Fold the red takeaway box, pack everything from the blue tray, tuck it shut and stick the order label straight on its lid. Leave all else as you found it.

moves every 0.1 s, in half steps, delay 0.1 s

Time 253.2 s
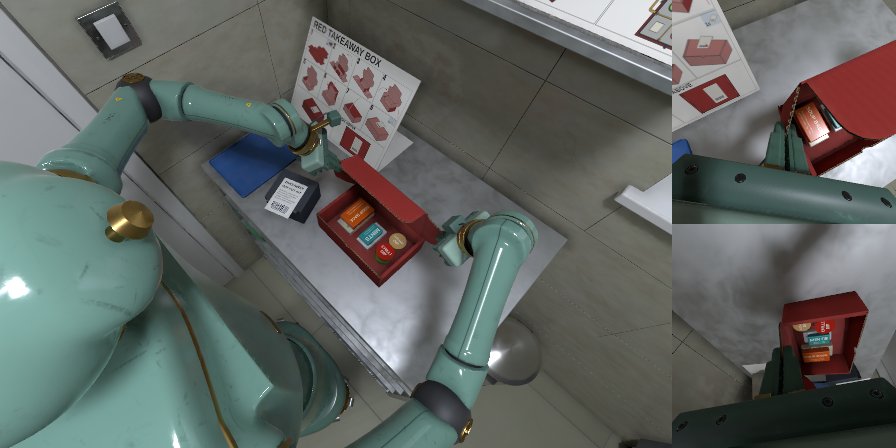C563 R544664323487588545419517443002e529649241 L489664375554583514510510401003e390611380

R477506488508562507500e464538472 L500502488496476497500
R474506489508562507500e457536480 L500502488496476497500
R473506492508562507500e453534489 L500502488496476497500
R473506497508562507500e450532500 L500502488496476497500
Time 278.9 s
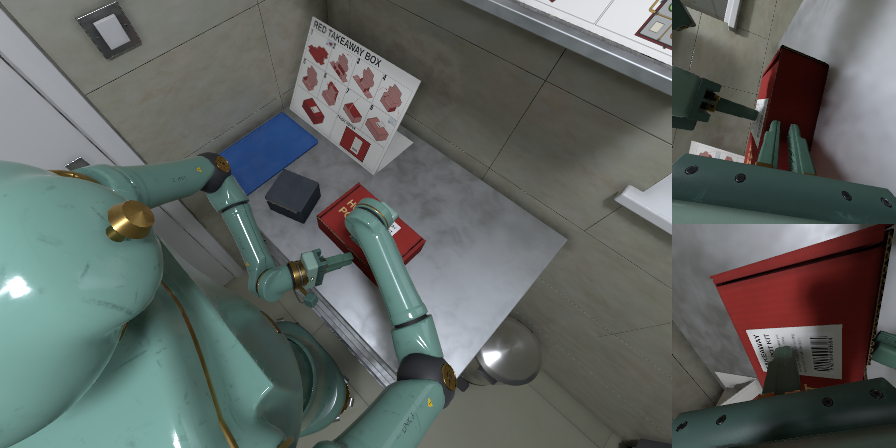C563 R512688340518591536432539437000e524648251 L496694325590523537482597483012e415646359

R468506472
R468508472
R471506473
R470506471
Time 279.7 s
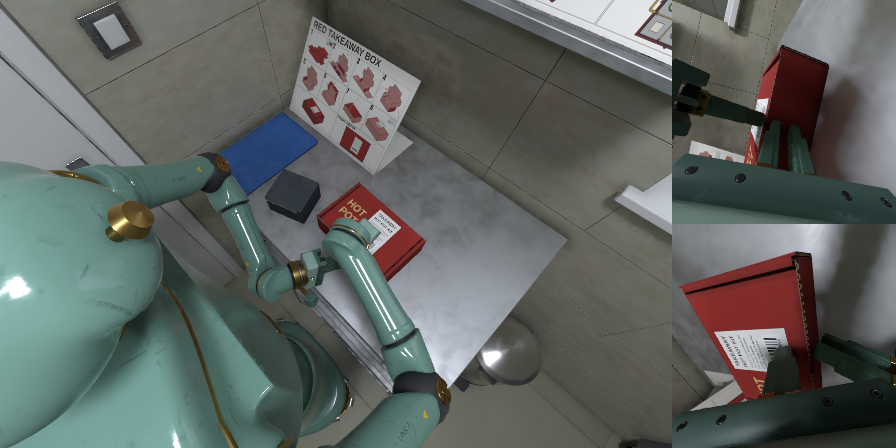C563 R502689330518591536432538437000e523652246 L496694325590523537482597483012e415646359

hold
R496486497498500501540 L482492492501496502538
R500466496498500501540 L457482489500490504500
R511450483498500501540 L436468513502478508500e454514503
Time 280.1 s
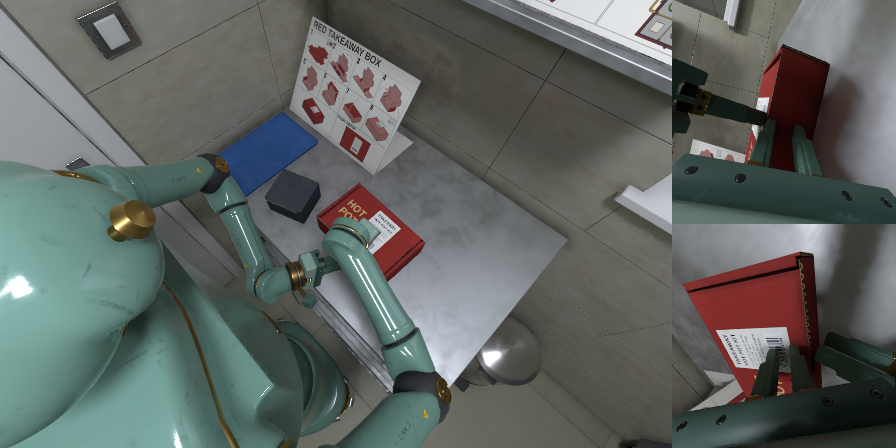C563 R502687330518592536432538437031e523652246 L493693324589523539482597483039e414647359

R526442469500500500520 L426460539502466512500e438514504
R543442453 L423456554502460512500e428516499
R554442440 L424458553502460512500e429518491
R560442435498500501500 L449472535505474509500
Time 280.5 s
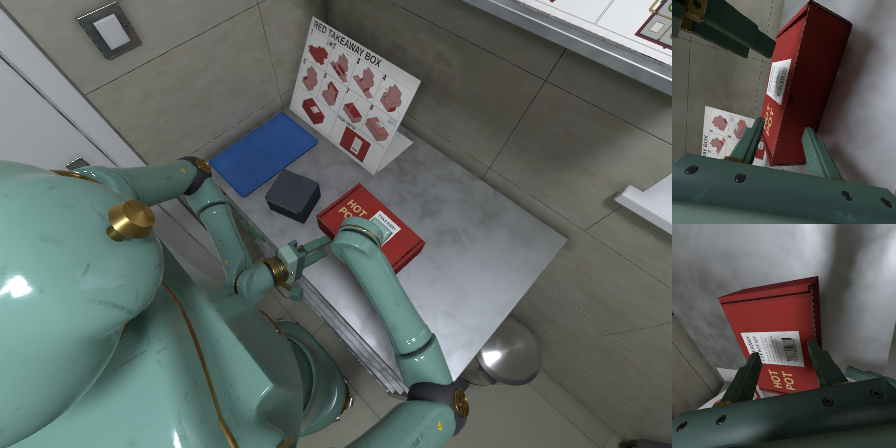C563 R508675323518592536432538437061e528649243 L478685332576530558478595479050e402649359

R559444433
R560444435 L496498502502496499500
R557448439
R535466460
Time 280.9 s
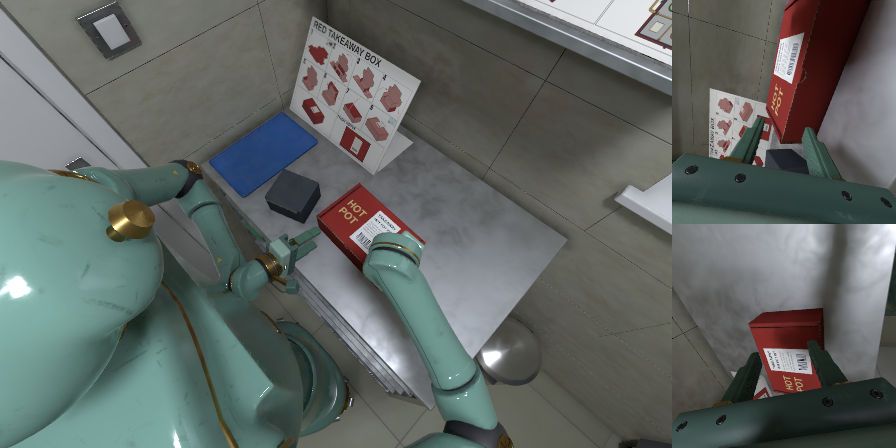C563 R521664309517592536432537437061e539642231 L474682335570531565477595479050e396651358

R512486484 L500500500500500500500
R502498499
hold
L499498498
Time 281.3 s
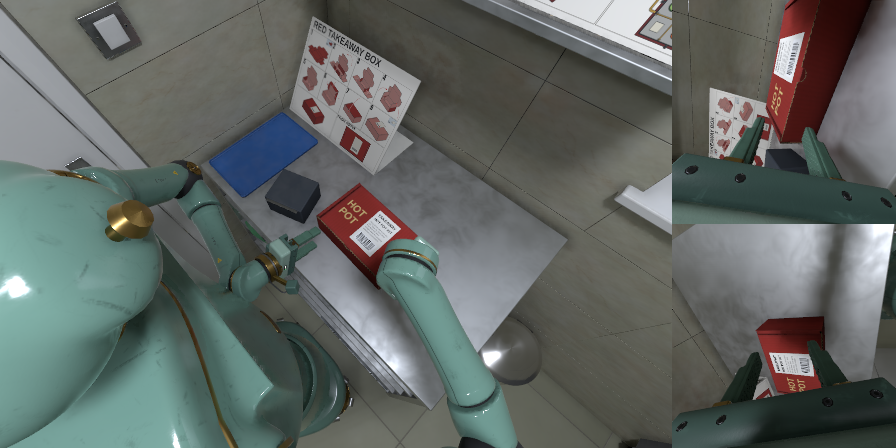C563 R524661306517592535432537437061e542638226 L474683335570531565477595479050e396651358

hold
hold
R502500499
hold
R501498497
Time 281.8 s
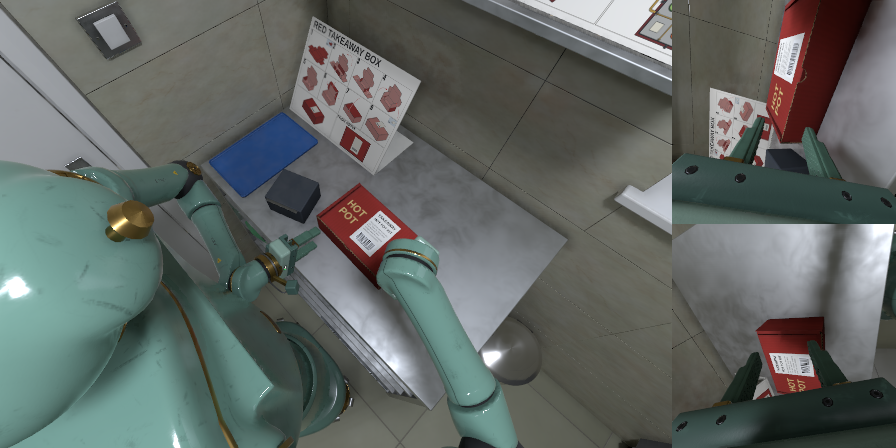C563 R524661306517592535432537437061e542638226 L473682335570531565477595479050e396651358

R499498498
hold
L500500500
hold
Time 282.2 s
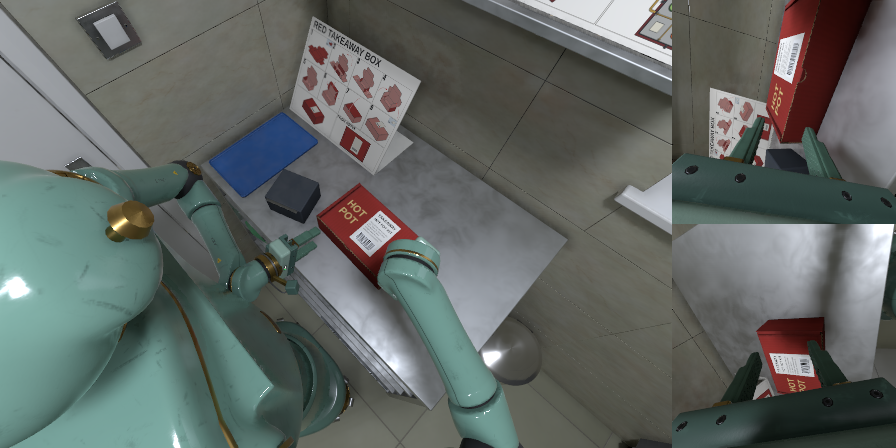C563 R524661306517592535432537437061e543638226 L473682335570531565477595479050e396651358

hold
hold
hold
hold
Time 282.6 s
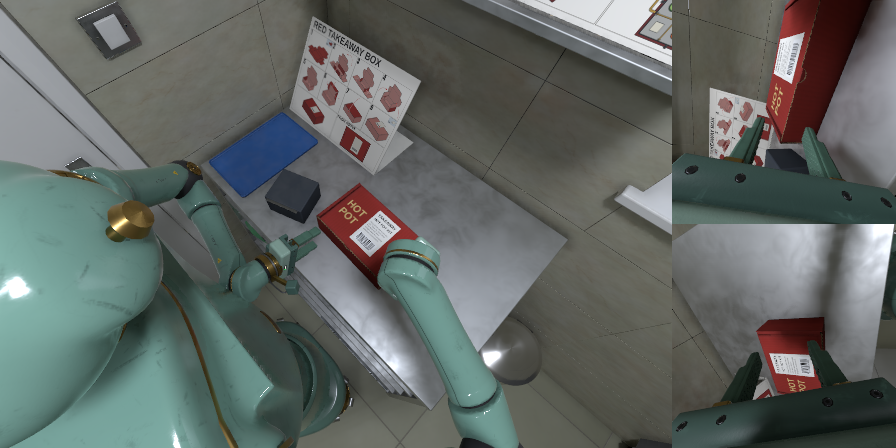C563 R524661306517592535432537437061e543638226 L474682335570531565477595479050e396651358

hold
hold
hold
hold
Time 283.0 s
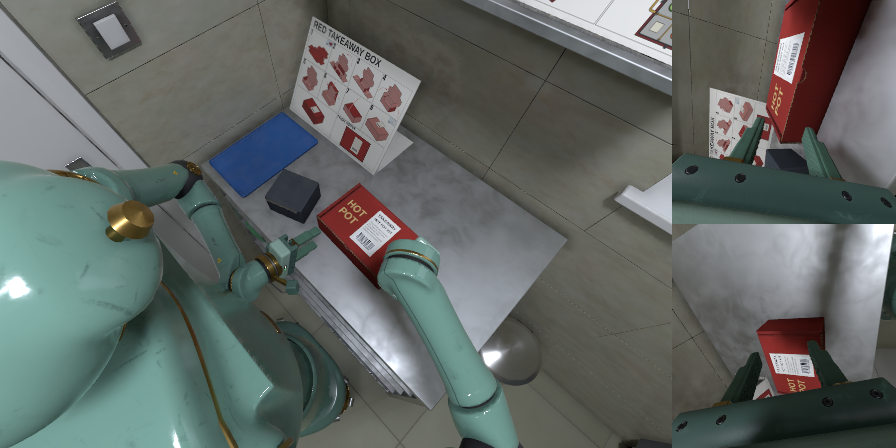C563 R524661306517592535432537437061e543638226 L474682335570531565477595479050e396651358

done
